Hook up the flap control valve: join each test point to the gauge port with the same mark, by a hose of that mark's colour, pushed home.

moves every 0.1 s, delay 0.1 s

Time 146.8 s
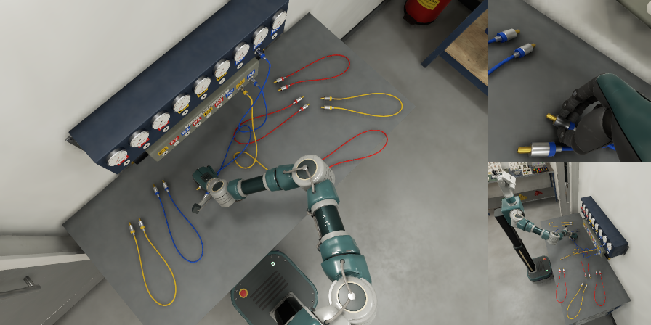C577 R462827302489599496437496577010t514529624i523554625m506554624r490540563l479539557e552734293

R501479499t503529490i497485494r500500497
R502469497r500500497l500500498e507481508
R502476496l500500498
Rr500501497l500500498
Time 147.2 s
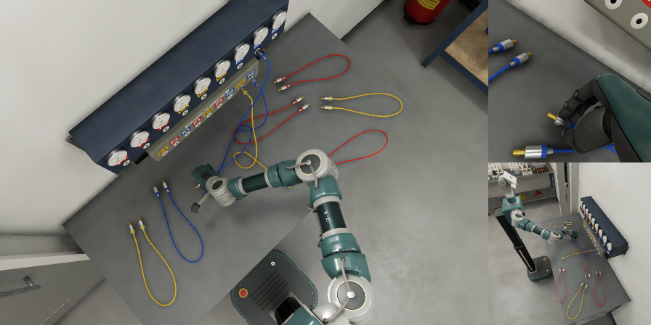C577 R462819303489599497437495577010t514530624i522555626m504554624r490540560l479540554e554730295

hold
Rl500501498
hold
Rt503528489r499501499
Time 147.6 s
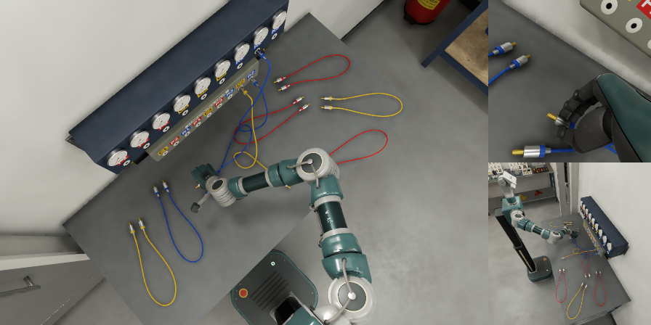C577 R462818302489599497437496577010t514530624i522555626m504554624r490541557l479540552e554729296

R501495498500502499500
R503477497497508498500t502528489i498484493r500501499l500501499
R505457496494516496500
R506447495491522494500
R507450495488526493500
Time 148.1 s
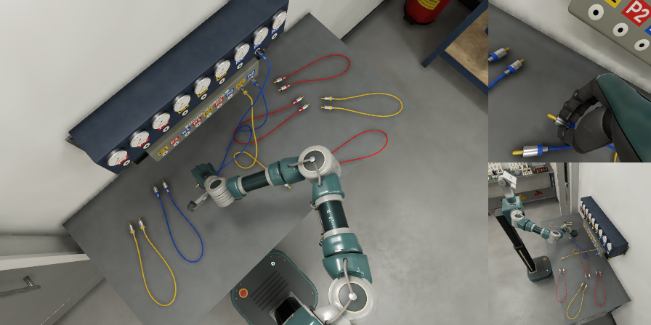C577 R463810302491599494445500583010t513530624i522555626m504554624r490542556l478541551e555724297

R506454496487527494500
R506458497486528495500
R506460496486528496500
R507462496486528498500
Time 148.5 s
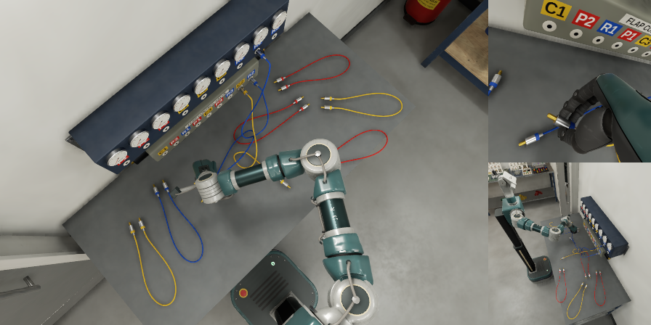C577 R466792301494598480479518596010t513530624i522555626m504554624r490542556l478541551e554716299

R507462496486528499500
R507463497486528500500
R507463497486528502500
R508463497486528504500
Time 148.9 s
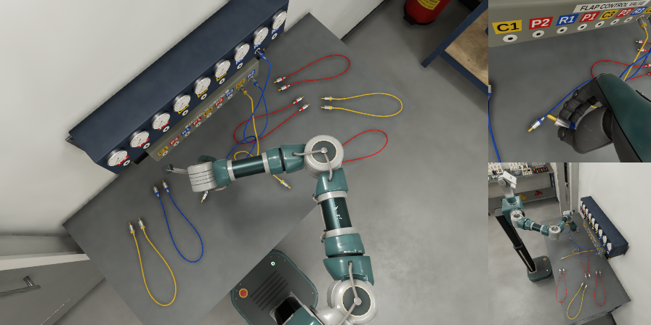C577 R468777299484593465516537592010t513530624i522554626m504554625r490542556l478541551e555711300

R508460497487528505500e513488502
R508458496488527506500e516485502
R508454496488527507500e518487501
R508451496489525507500e519488501
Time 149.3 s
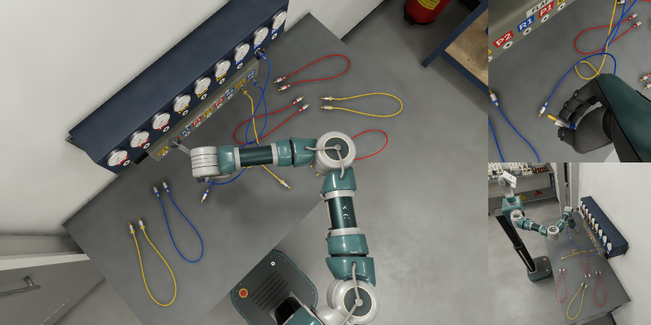C577 R470761298463584460545554571010t513530624i522554625m504554625r490542556l478541551e560706301

R506452498492519506500
R502458500496512504500t502528490r499501500
R496468505
R492482508
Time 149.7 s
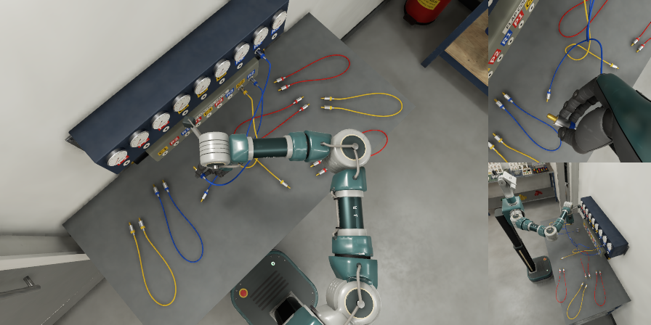C577 R472742298445575463557565550010t513530624i522554625m504555625r490542556l478541551e565701301

R494493506
R497497501
R500499498500500500500
hold
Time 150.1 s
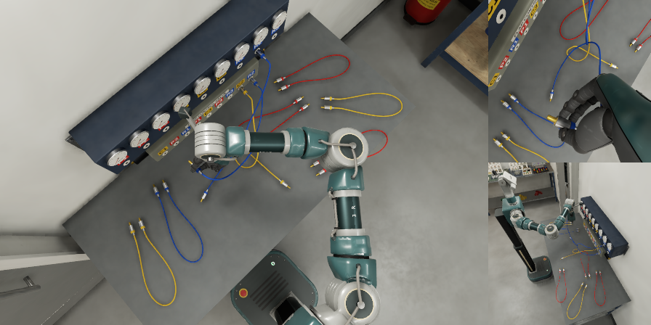C577 R470738301445575463557566549010t511529624i522554625m504555625r490543556l478542551e563699301

hold
hold
B500499500
B500495500
B500490500
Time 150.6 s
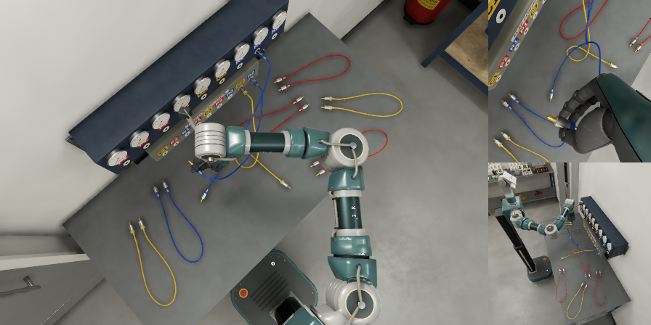C577 R470737301445575463557566549010t511529624i522554625m504555625r490543556l478542551e563699301

B500485500
B500480500
B500474500
B500469500
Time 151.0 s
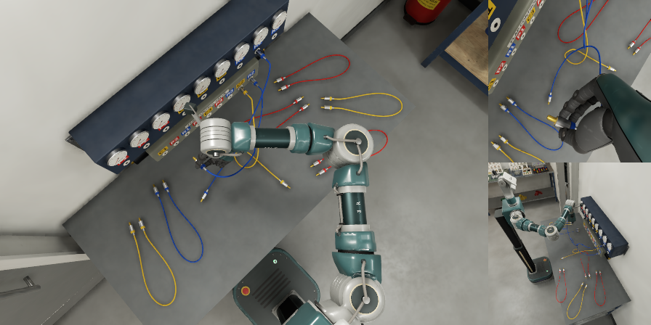C577 R474738305445575463557566549010t511529624i522554625m504555625r490543556l478542551e567699304

B500465500
B500462500
B500458500
B499455500
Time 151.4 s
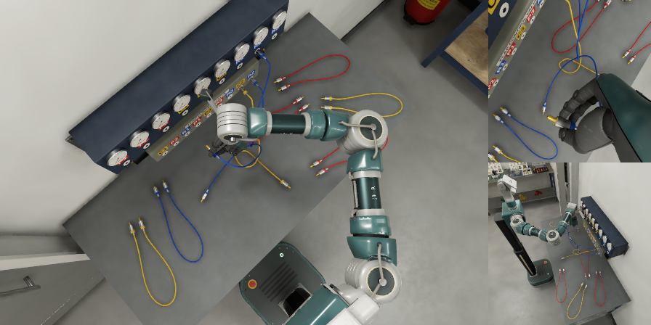C577 R484738314445575463557566549010t511529624i522554625m504555625r490543556l478542551e577699314

B499452500
B499449500
B500447500
B500445500
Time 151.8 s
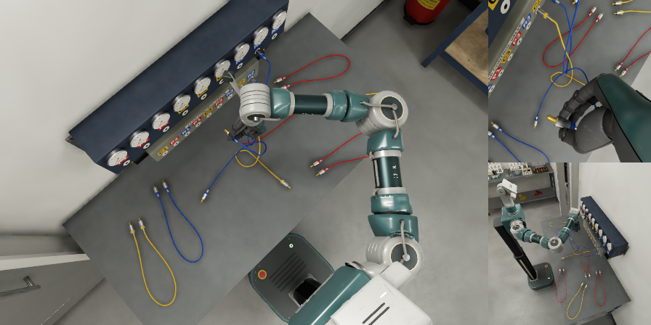C577 R497737326445575463557566549010t511529624i522554625m504555625r490543556l478542551e591699326

Rt505528489 B500445500
B499444500
B499444500
B500444500
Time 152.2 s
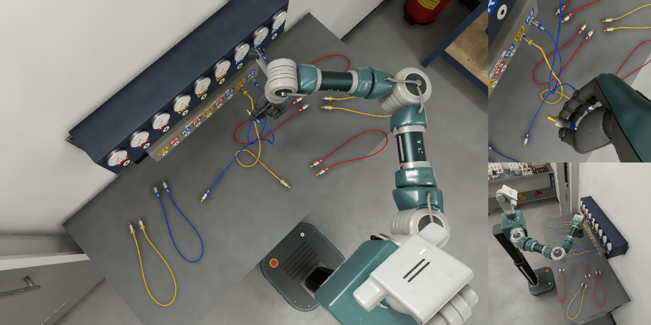C577 R513738342445575463557566549010t512530624i522554625m504555625r490543556l478542551e607699341

B500445500
B500446500
B499448500
B500451500
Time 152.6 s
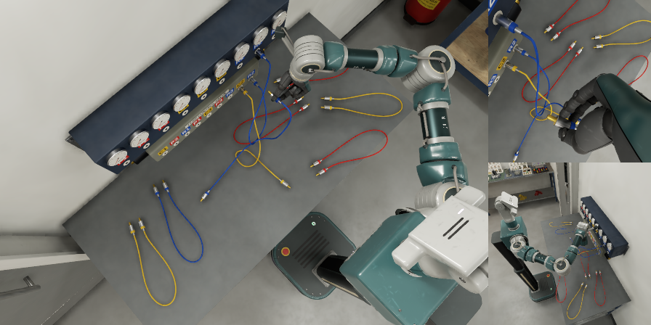C577 R530738357445575463557566549010t512530624i522554625m504555625r490543556l478542551e623699357

B500454500
B500457500
B500461500
B500465500
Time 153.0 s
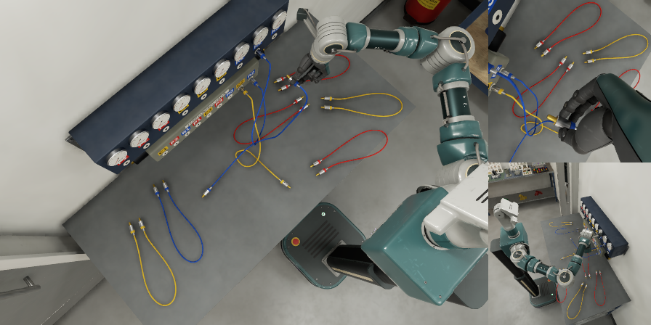C577 R544738370445575463557566549010t512530624i522554625m504555625r490543556l478542551e636699370

B500469500
B499473500
B500479500
B500484500
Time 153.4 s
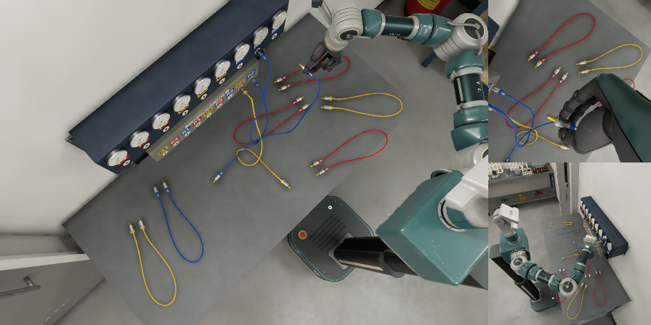C577 R553738379445575463557566549010t512530624i522554625m504555625r490543556l478542551e646699378

B500489500
B500494500
hold
hold
